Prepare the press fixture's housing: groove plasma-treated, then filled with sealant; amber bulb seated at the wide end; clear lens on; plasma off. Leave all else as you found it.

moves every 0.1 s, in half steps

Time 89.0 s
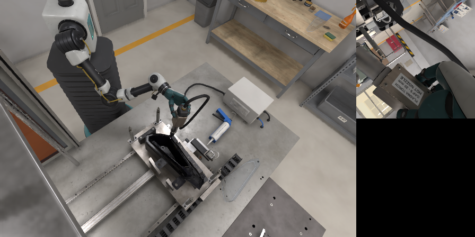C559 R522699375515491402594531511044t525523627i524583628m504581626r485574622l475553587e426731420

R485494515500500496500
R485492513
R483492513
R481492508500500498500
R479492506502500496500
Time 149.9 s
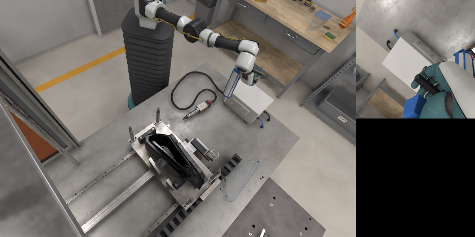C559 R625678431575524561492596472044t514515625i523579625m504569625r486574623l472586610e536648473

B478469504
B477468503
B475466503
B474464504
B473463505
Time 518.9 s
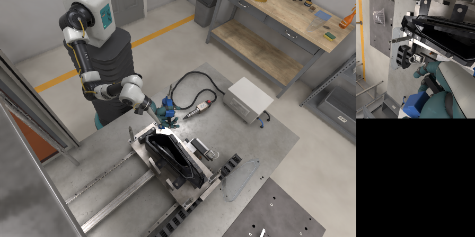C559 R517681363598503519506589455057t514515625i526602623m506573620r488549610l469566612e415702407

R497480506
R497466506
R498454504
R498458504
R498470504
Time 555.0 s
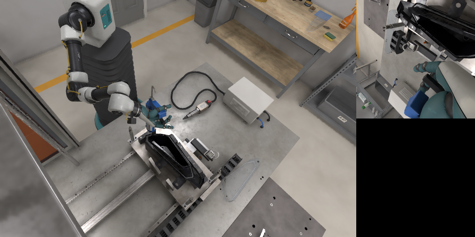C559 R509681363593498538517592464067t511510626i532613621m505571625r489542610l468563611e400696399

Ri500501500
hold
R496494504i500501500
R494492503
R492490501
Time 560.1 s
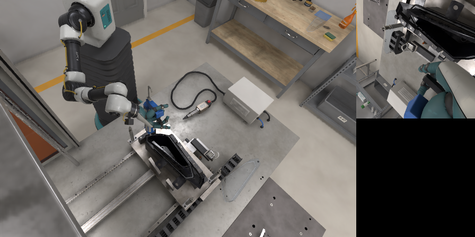C559 R506681363592498538517592464074t510506624i523619618m505572623r489541609l469561611e397694398

Rt500507499r502496498
hold
Rt501506499r502495497l503497500
hold
hold
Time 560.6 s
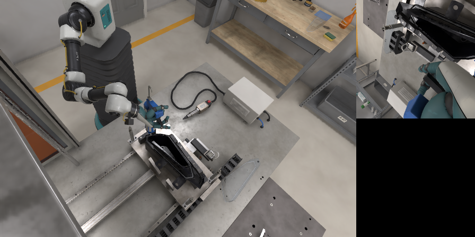C559 R506681363592498538517592464070t513511623i523619618m505572623r489541610l469562611e397694397

hold
R505496507503502506500
R515498509503502508500
R523500512503502508500
R525498514503502508500
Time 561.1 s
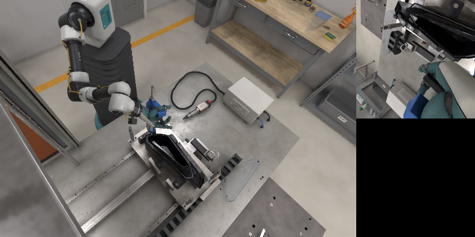C559 R509682363593500538515592464070t513511623i523619618m505572623r489541610l470562611e402696399

R515498511
R505494507
hold
hold
hold
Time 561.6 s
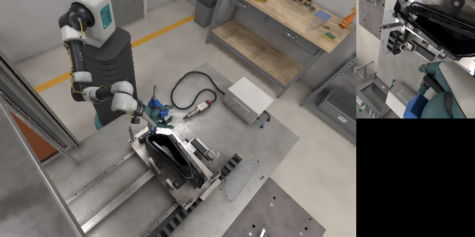C559 R511682364593501537514593465069t513511623i523619618m505572623r489541610l470562611e405697400

Rt499504499i499490505m498494502
Rt500505499i499487506m499488496
Rt500506498i500487505m500488495
Ri502486504m501488494
Rt499505498i504486504m501489494
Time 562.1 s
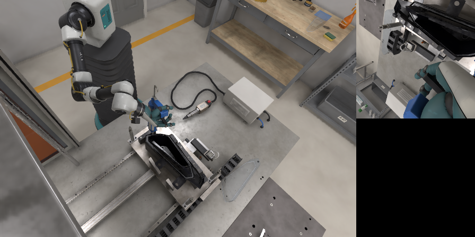C559 R511682364593501537514593465049t514515621i523600626m505557618r489541610l470562611e405697400

Ri504486503m500489493l503495499
Rt499505498i504485502m500490493r502495497
Rt500505498i504485501m500491492
Rt500505498i502485501m501491492
Ri499486500m500492492
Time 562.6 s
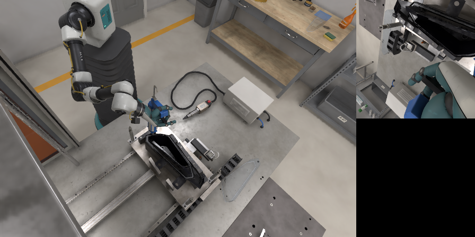C559 R511682364593501537513593465028t513518620i529581628m505540605r490539609l471561611e405697400

Rt501505498i495487499m500492491
hold
Rm501493490
Rt501505498i503512500m500508509l502496499
Rt502505497i503514500m500508508l502495499
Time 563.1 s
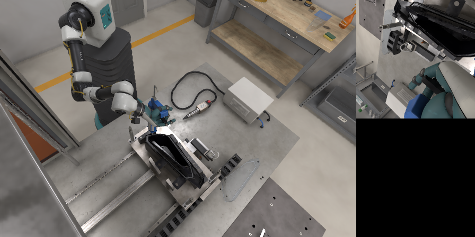C559 R511682364593501537514593465026t514520618i527581628m505540604r490539608l471560610e405697400

Rt501505497i505513499m500508508l502494499
Rt500505497i506513498m500510508
Ri506513498m500510508r502496497l503494499
Rt498504498i505513497m500510507
Rt498504497i502513495m500511506l504495499
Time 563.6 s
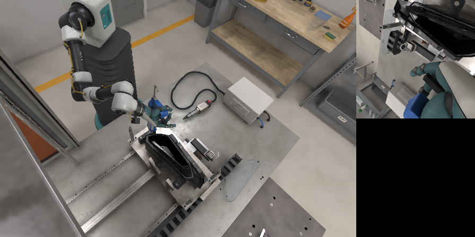C559 R511682364593501537514593465041t516522616i534601625m505554616r490539608l471559610e405697400

Ri499513496m500511506l505495499
hold
hold
R486494501
R476494496502498502500
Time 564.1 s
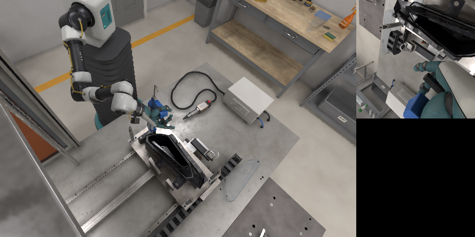C559 R510682364593500537514593465052t516523615i533614620m505565622r490539608l471560611e404697400

R469492491
R469492491502496502500
R478492496
hold
hold
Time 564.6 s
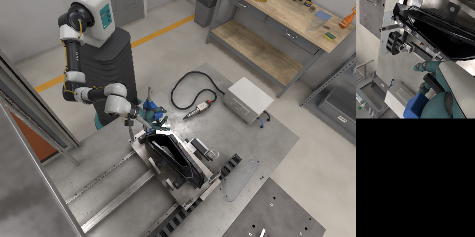C559 R505682362592500539515592465052t516523615i533614620m505565622r490539608l471560611e397694397

hold
hold
Rt498503498i491495502m499495501
Rt498504497i491488505m499488494
Rt499505496i492487504
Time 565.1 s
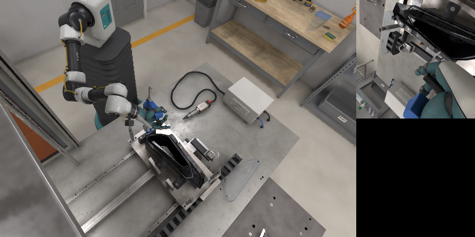C559 R506682362592500539515592465043t517524614i525606624m504556619r490539608l471560611e397694397

Ri498487504m501489494
Ri501486503m501490493
Rt498504497i502486502m501490492
Ri504485502m500491492
Rt499504496i503485500m500491491r502496497
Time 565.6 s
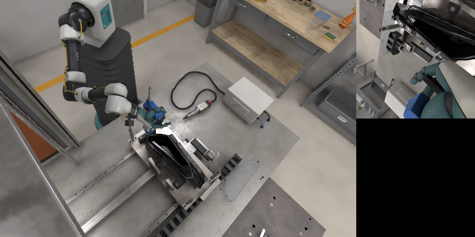C559 R506682362592500539515592465025t517525611i526588627m505542608r490539608l471559611e397694397

Ri502485500m500492491
Ri499486499m499493491
Rt499504497i496487498m500493490
Ri494487497m500494490r501498499
Ri496487497m501495492
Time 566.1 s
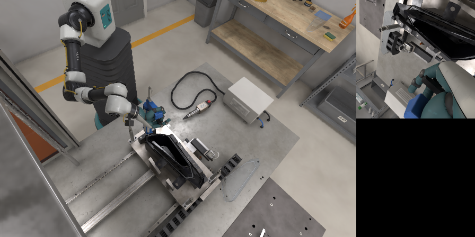C559 R506682362592500539515592465011t516526608i523567625m505536599r491537606l472558610e397694397

Ri497494500m501494490
Ri498487496
Rt500504499i499487496m502494491
Ri500489496m502494490
Ri500495499
Ri500497500
hold
Rl502496499
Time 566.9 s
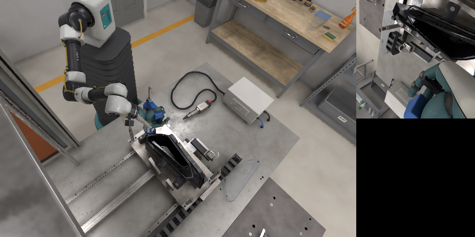C559 R506682362592500539515592465008t516525607i523560624m506535598r491536606l472558610e397694397

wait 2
Ri500506499m499508509
Ri500509501
Rt500504499i500513503m499508509
Rt500502498i501513502m499509508
Rt500503497i501514501m499510508
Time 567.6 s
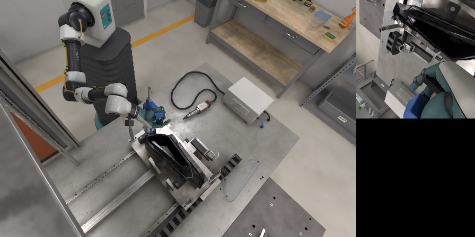C559 R506682362592500539515592465021t517525607i523577626m505544609r491538607l472558610e397694397

Rt499503496i501514500m499510507r502497498
Ri502514499m499511506r502496497
Ri502514498m499511506l504495499
Ri502514497m499512505
hold
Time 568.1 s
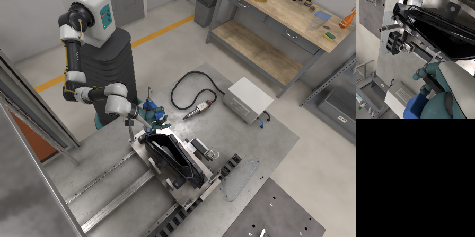C559 R506682362592500539515592465041t518525605i526600624m503562620r490538607l471559610e397694397

hold
hold
R493482505
R489468507
R479456510503500506500
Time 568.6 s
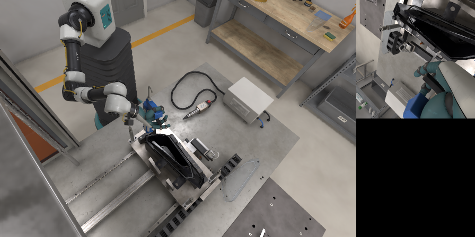C559 R505680362592500539515592465045t518526604i526604623m503567621r490538607l471559610e397693397

R473456510503498510500
R475468508
hold
hold
R500494504
